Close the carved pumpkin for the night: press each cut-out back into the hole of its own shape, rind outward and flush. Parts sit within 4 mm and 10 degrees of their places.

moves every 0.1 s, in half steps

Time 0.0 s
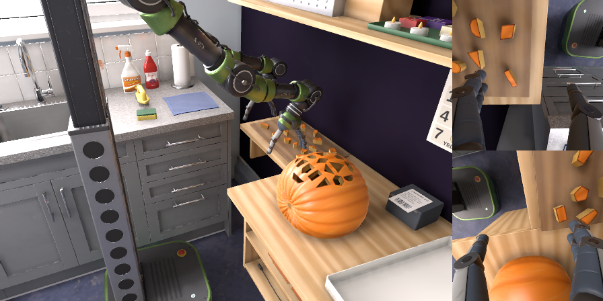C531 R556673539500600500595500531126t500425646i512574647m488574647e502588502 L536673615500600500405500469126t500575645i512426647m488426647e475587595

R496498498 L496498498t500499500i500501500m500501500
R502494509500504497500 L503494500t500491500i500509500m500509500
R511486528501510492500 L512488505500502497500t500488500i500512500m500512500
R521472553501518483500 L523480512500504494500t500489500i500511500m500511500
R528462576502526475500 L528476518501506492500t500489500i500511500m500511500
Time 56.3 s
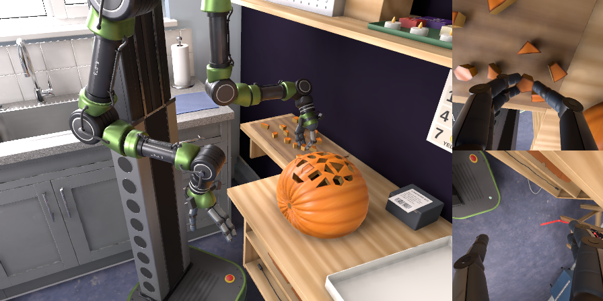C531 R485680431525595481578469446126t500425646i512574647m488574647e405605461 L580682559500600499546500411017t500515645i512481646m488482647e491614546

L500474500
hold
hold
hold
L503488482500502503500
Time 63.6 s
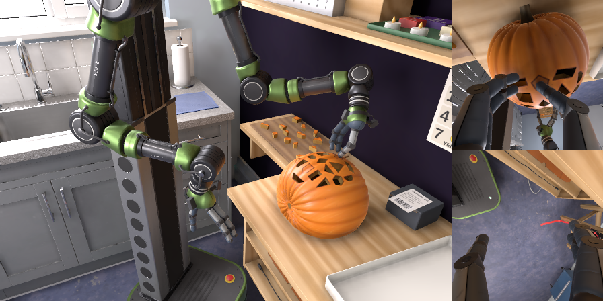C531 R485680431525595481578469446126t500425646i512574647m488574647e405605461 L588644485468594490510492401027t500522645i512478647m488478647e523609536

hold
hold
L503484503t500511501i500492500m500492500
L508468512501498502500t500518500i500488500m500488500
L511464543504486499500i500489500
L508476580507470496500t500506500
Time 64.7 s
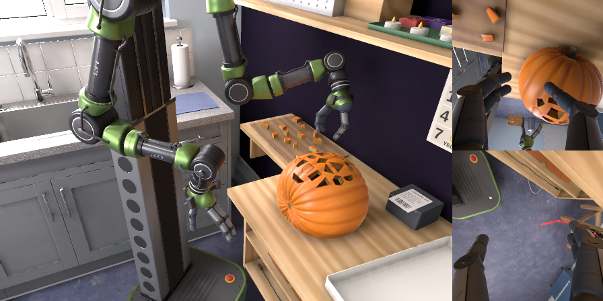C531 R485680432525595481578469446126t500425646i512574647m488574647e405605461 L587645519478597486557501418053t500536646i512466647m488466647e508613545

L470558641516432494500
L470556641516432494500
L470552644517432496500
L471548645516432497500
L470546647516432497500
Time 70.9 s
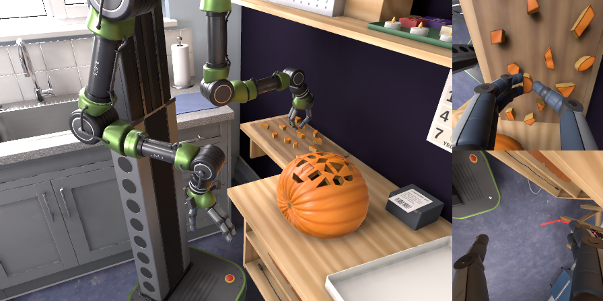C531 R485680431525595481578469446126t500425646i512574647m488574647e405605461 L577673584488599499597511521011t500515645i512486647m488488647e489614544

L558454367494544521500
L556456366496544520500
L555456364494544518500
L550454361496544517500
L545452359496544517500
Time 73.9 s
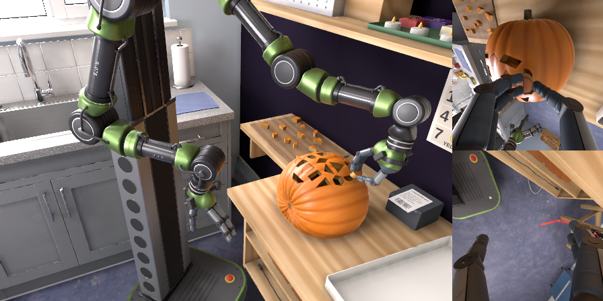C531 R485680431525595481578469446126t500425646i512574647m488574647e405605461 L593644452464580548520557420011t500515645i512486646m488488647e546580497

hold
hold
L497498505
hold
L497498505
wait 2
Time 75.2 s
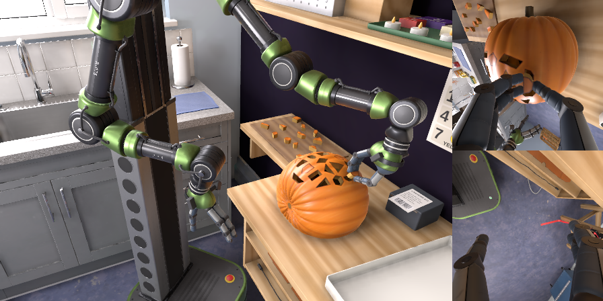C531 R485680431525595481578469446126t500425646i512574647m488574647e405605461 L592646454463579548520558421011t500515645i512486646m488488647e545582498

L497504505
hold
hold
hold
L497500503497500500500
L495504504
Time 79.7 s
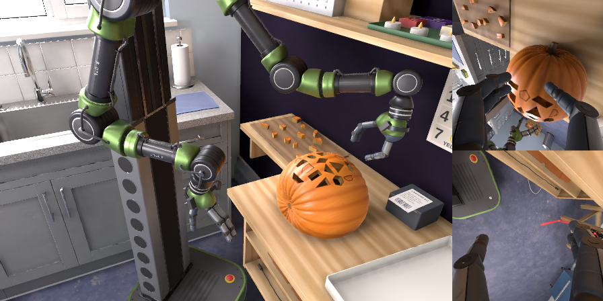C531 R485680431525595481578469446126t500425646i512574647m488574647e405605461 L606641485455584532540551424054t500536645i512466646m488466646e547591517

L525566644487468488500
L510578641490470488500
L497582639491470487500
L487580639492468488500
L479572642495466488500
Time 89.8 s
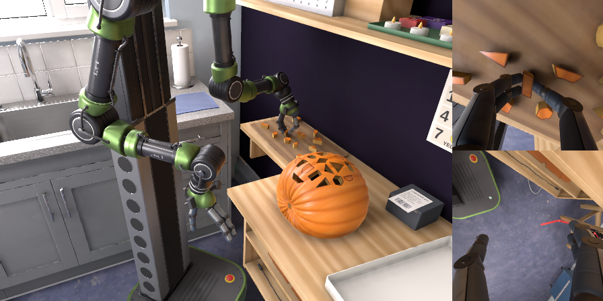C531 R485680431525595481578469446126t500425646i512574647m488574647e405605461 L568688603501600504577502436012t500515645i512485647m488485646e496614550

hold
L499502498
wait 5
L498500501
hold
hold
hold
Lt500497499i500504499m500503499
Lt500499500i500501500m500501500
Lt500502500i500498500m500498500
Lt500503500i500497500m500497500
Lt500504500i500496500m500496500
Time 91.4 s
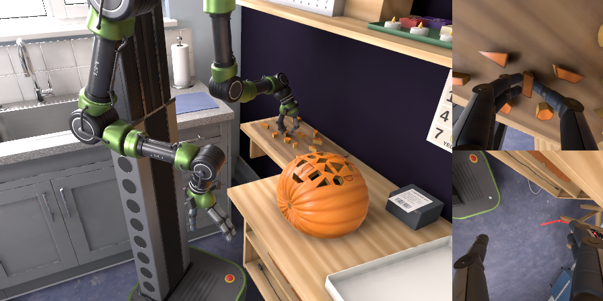C531 R485680431525595481578469446126t500425646i512574647m488574647e405605461 L568689603501600504577502436016t500517645i512484647m488483647e496614550

Lt500505500i500496500m500496500
hold
Li500498500m500498500
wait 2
L499496498
L499488498
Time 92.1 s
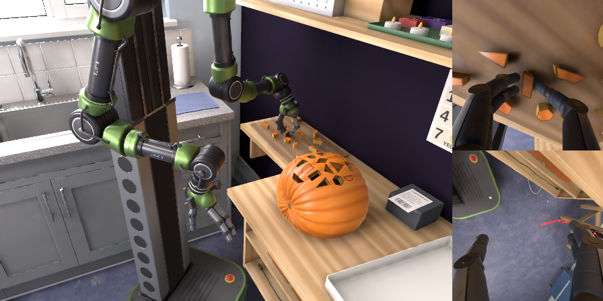C531 R485680431525595481578469446126t500425646i512574647m488574647e405605461 L568689603501600504577502436025t500522645i512479647m488479647e496614550

L499474498
L500460500
L500452500
L500452500
L499462498
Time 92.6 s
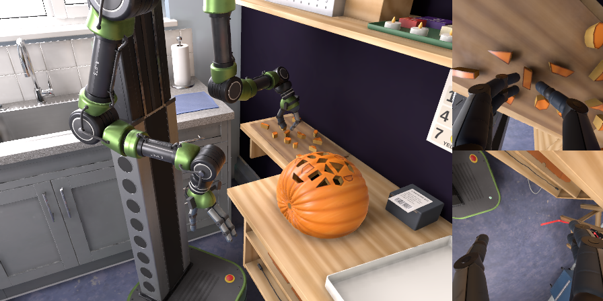C531 R485680431525595481578469446126t500425646i512574647m488574647e405605461 L568681603501600504577502436025t500522645i512479647m488479647e495614549

L497476500
L497488500
hold
hold
hold
L499492498502512499500t500509500i500492500m500492500
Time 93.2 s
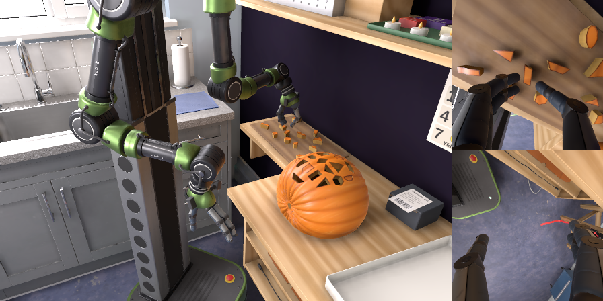C531 R485680431525595481578469446126t500425646i512574647m488574647e405605461 L568678603501600504577502436025t500522645i512479647m488479647e495614549

L499486498509524498500t500514500i500486500m500486500
L498478501515542496500
L498474501519554497500
L500472503524568498500
L501472502526578499500
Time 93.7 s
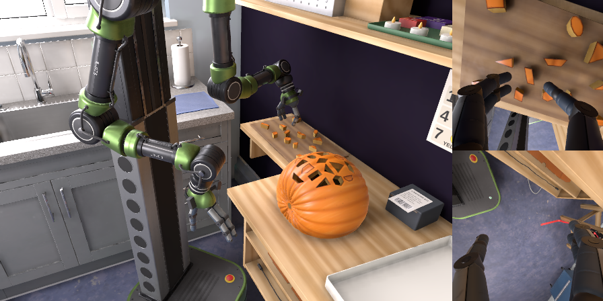C531 R485680431525595481578469446126t500425646i512574647m488574647e405605461 L568674603506599514553509416052t500535645i512466647m488466647e495614549

L501478502528582502500
L503486503529584504500
L501496504529584507500
L501502504528586508500
L501508504526586506500
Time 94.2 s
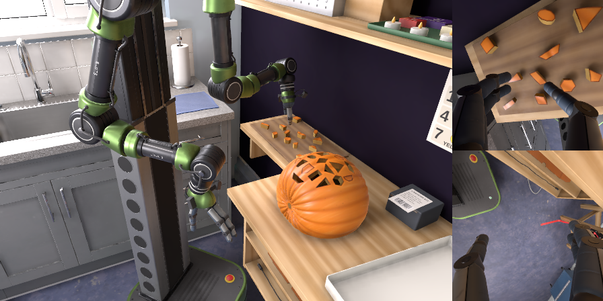C531 R485680431525595481578469446126t500425646i512574647m488574647e405605461 L569671605517594528492530405053t500536645i512465647m488465647e496614549

L500512503526586506500
L497514503524586506500
L497512503521586506500
L498504504519586507500
L500498506519588510500
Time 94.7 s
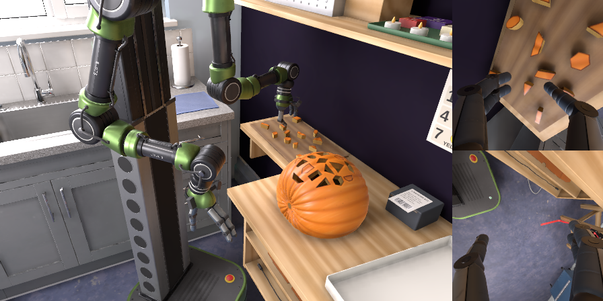C531 R485680431525595481578469446126t500425646i512574647m488574647e405605461 L569674605533590528436543437053t500536645i512465647m488465647e494614548

L501490507517588514500
L501486507516586518500
L502484506514584525500
L504486505512584529500
L503492500509582535500
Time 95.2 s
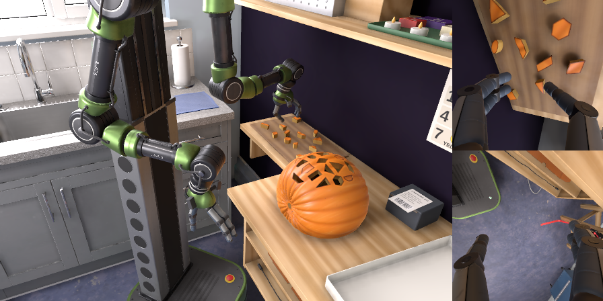C531 R485680431525595481578469446126t500425646i512574647m488574647e405605461 L569671607534593515406535496053t500536645i512465647m488465647e497614549

L502500496505580537500
L498510491502576540500
L498518488498570538500
L494524487497560534500
L493524485496550529500
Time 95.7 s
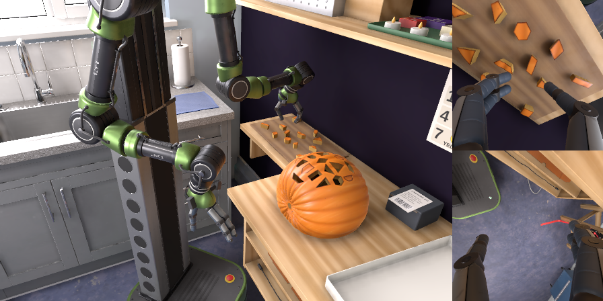C531 R485680431525595481578469446126t500425646i512574647m488574647e405605461 L569674605511599503413508549053t500536645i512465647m488465647e503614552

L492524488495536522500
L494522492497524515500
L496518495
L497512497
L497508500
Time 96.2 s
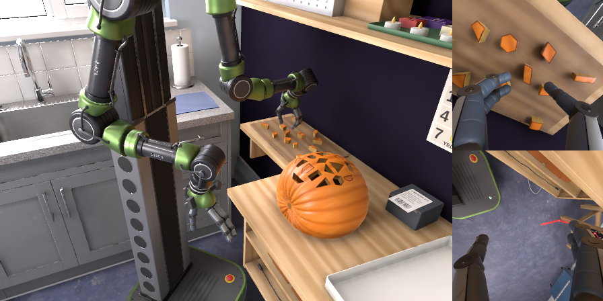C531 R485680431525595481578469446126t500425646i512574647m488574647e405605461 L568679603500600500423500564053t500536645i512465647m488465647e505613553

hold
hold
hold
L497514497t500496500i500505500m500504500
L497528497t500495500m500505500
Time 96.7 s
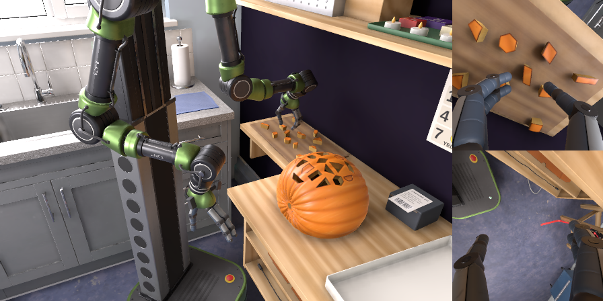C531 R485680431525595481578469446126t500425646i512574647m488574647e405605461 L568681603500600500423500564050t500534645i512467647m488467647e505613553

L497540497t500495500i500505500m500505500
L499540498500502500500t500495500i500506500m500505500
L499532498t500495500i500506500m500505500
L499522498t500495500i500506500m500505500
L499512498t500495500i500506500m500505500
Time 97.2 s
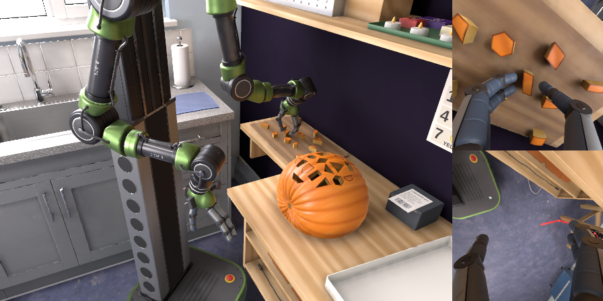C531 R485680431525595481578469446126t500425646i512574647m488574647e405605461 L568688603500600500424500565034t500526645i512476647m488474647e506613553

Lt500495500i500506500m500505500
L497502500t500495500i500506500m500505500
Lt500495500i500506500m500505500
Lt500495500i500506500m500505500
Lt500495500i500506500m500505500
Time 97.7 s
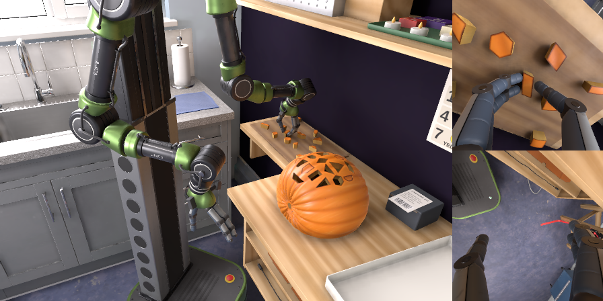C531 R485680431525595481578469446126t500425646i512574647m488574647e405605461 L568689603500600500424500565019t500519645i512484647m488481647e506613553

Lt500495500i500506500m500505500
Lt500495500i500506500m500505500
Lt500501500i500501499m500505500
L499494498t500498499i500503498m500502499
L499488498t500494497i500506497m500503498
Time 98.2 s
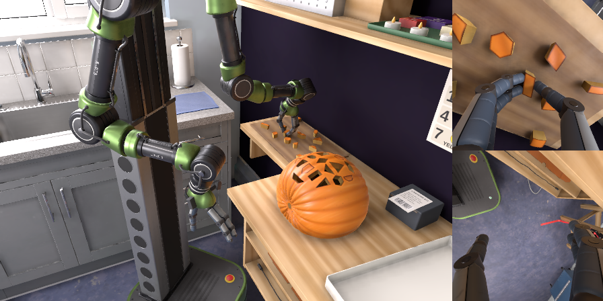C531 R485680431525595481578469446126t500425646i512574647m488574647e405605461 L568688603500600500424500565014t500517646i512487647m488485647e506613553

L500472500t500490496i500508497m500504497
L498458501m500506498
L497454500
L497460500
L499476498
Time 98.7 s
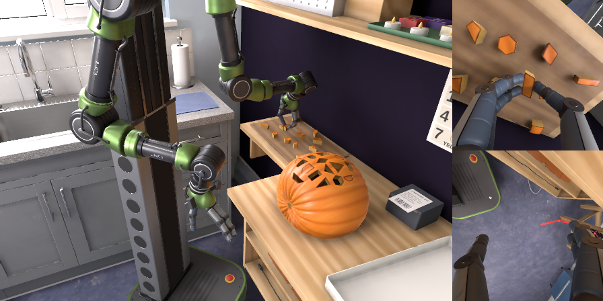C531 R485680431525595481578469446126t500425646i512574647m488574647e405605461 L568680603500600500424500565012t500516645i512487647m488485646e505613552

hold
L499496498
hold
hold
L509492482497508503500
L523486462494516505500
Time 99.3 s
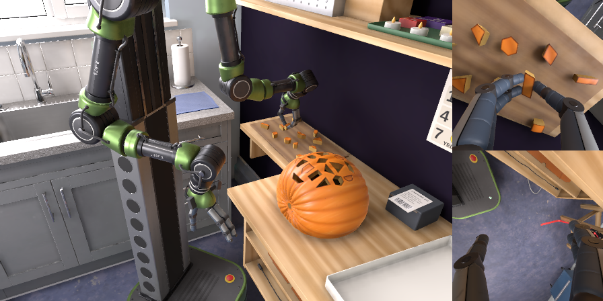C531 R485680431525595481578469446126t500425646i512574647m488574647e405605461 L568679601499600499425500566012t500516645i512487647m488485646e505613552

L539476435492528509500
L551470412489540512500
L560464389485552516500
L568462374480560517500
L575464366479564518500
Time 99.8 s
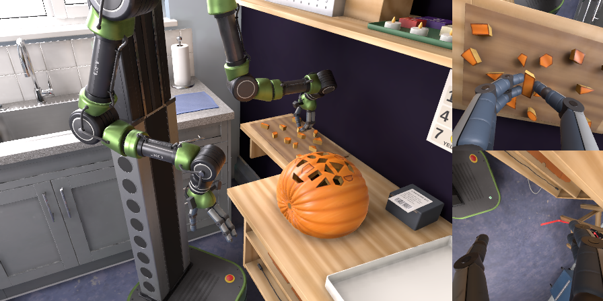C531 R485680431525595481578469446126t500425646i512574647m488574647e405605461 L581672579487599492453501588012t500516645i512487647m488485646e511612551

L574466361477568517500
L571468358478568514500
L566468355478568514500
L555466351479566512500
L546462348481564511500
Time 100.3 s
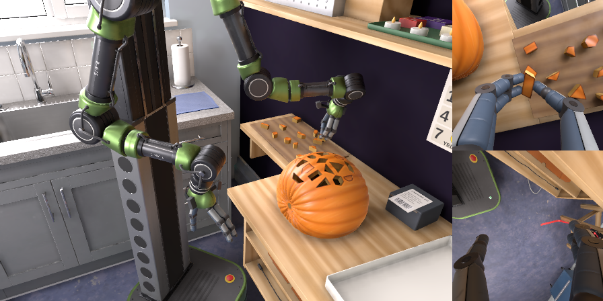C531 R485680431525595481578469446126t500425646i512574647m488574647e405605461 L596665547469594488502513599012t500516645i512487647m488485646e525608544

L539456349482562510500
L538450350484562509500
L537444353487564509500
L539438354488566508500
L539432357487568506500
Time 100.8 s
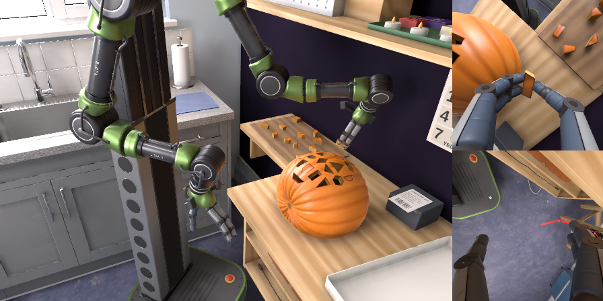C531 R485680431525595481578469446126t500425646i512574647m488574647e405605461 L605654514458591497547525585012t500516645i512487647m488485646e537602532

L534430355487568506500
L520434354484566506500
L502440351485564507500
L482450358484558509500
L465458369484552509500
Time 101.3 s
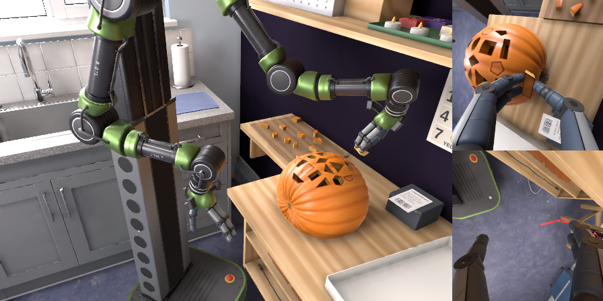C531 R485680431525595481578469446126t500425646i512574647m488574647e405605461 L607640482454588509579536549012t500516645i512487647m488485646e545592515

L457468387484544509500
L455478407488536508500
L461496441491524505500
L470514473
L480520496
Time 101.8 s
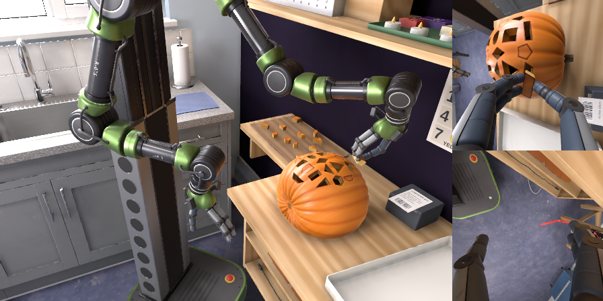C531 R485680431525595481578469446126t500425646i512574647m488574647e405605461 L598639467453587513586542529012t500516645i512487647m488485646e542590508

L490516503
hold
L497502503
hold
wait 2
Lt500492498m500507497
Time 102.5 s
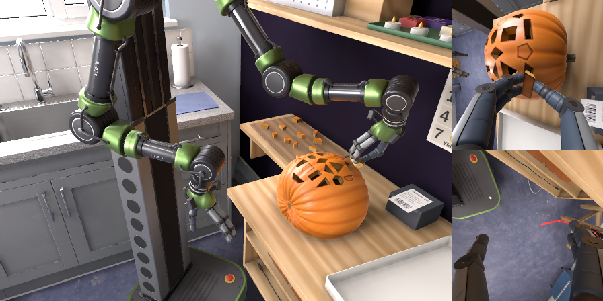C531 R485680431525595481578469446126t500425646i512574647m488574647e405605461 L598641467453587512586542529012t500516645i512487647m488485646e541591508

hold
L497498505
hold
hold
hold
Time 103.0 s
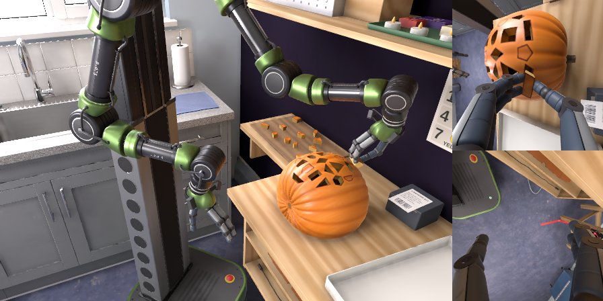C531 R485680431525595481578469446126t500425646i512574647m488574647e405605461 L597640467453587512586542529012t500516645i512487647m488486646e541592508

L498498501
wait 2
L494504502500502497500
L487510503502506496500
L485514504
L487512503
L494508502
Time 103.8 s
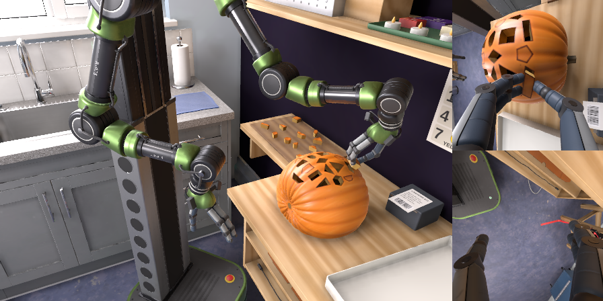C531 R485680431525595481578469446126t500425646i512574647m488574647e405605461 L596643468455588514587541527012t500516645i512487647m488486646e538593509

L496504501
hold
hold
hold
L497502503499500498500
L495506504500498497500
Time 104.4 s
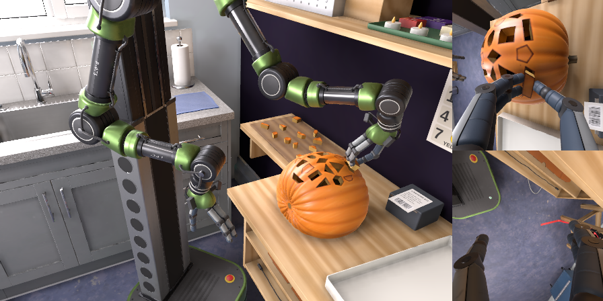C531 R485680431525595481578469446126t500425646i512574647m488574647e405605461 L595643468455588514587540527012t500516645i512487647m488486646e538594509

L493512504
L490516503
L491514502
L494510502
hold
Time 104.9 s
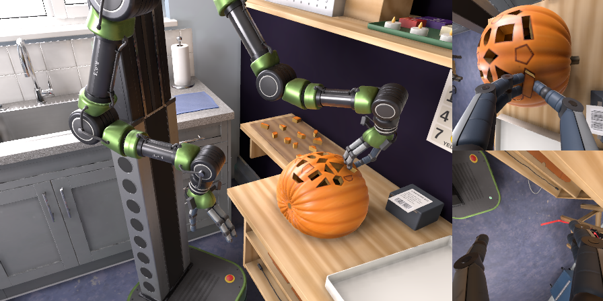C531 R485680431525595481578469446126t500425646i512574647m488574647e405605461 L594646468456588514588540528012t500516645i512487647m488486646e537595510

hold
Lt500494498i500505499m500504499
Lt500498499i500502499m500502499
Lt500501500i500499500m500499500
L497500503t500502500i500498500m500498500
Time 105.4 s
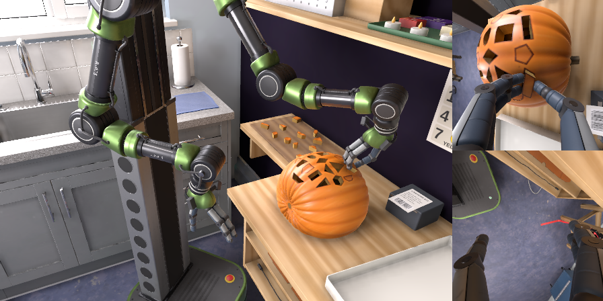C531 R485680431525595481578469446126t500425646i512574647m488574647e405605461 L594646468455588514588540528015t500517645i512487646m488485646e537595510

Lt500503500i500496500m500497500
L497500503t500503500i500495500m500496500
Lt500503500m500498500
Lt500501500i500496501
L498496501i500496501
